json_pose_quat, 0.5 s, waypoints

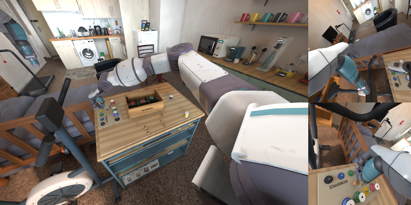R 866 -202 100, 1 0 -100, 89 46 1, 11, tips 21 40 153, 33 69 154, 9 74 155. L 831 -41 492, 0 0 -100, -100 0 0, 119, tips 22 14 152, 30 -130 154, 6 -130 154. Camera 179 -62 621, 52 -56 -64, -73 -68 0
{"right": {"position": [0.866, -0.202, 0.100], "rotation": [0.005, 0.518, 0.855, 0.001], "gripper": 0.011, "thumb": [0.021, 0.040, 0.153], "index": [0.033, 0.069, 0.154], "middle": [0.009, 0.074, 0.155]}, "left": {"position": [0.831, -0.041, 0.492], "rotation": [0.001, -0.708, 0.707, -0.001], "gripper": 0.119, "thumb": [0.022, 0.014, 0.152], "index": [0.030, -0.130, 0.154], "middle": [0.006, -0.130, 0.154]}}

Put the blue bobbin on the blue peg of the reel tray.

{"right": {"position": [0.821, -0.172, 0.064], "rotation": [0.000, 0.517, 0.856, 0.000], "gripper": 0.000, "thumb": [0.020, 0.045, 0.151], "middle": [0.009, 0.069, 0.153]}, "left": {"rotation": [0.001, -0.708, 0.706, -0.001]}}
